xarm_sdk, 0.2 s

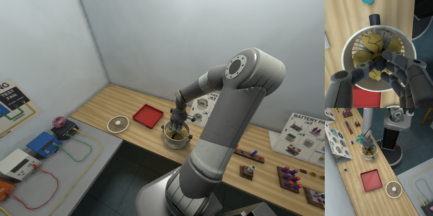R 426 -206 157, -3 5 -100, -51 86 5, 25, tips 0 -22 175, 30 16 177, 0 26 179, -30 16 177. Base. Head -27 46. Camera 12 120 890, 62 -31 -72, -45 -89 0
arm.set_servo_cartesian([426.3, -206.5, 157.4, 177.0, 0.1, -149.1])
arm.set_gripper_position(138)
arm.move_thumb(0.0, -22.2, 175.3)
arm.move_index(30.3, 15.6, 176.7)
arm.move_middle(0.0, 25.8, 179.0)
arm.move_ring(-30.3, 15.7, 176.7)
base.move(0.0, 0.0, 0.0)
head.move(-26.8, 45.9)

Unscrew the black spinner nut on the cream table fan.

arm.set_servo_cartesian([425.7, -205.7, 156.3, 177.0, 0.1, -158.5])
arm.set_gripper_position(156)
arm.move_thumb(0.0, -24.7, 175.3)
arm.move_index(30.3, 19.2, 176.8)
arm.move_middle(0.0, 27.4, 179.0)
arm.move_ring(-30.3, 19.3, 176.7)
base.move(0.1, 0.0, 0.0)
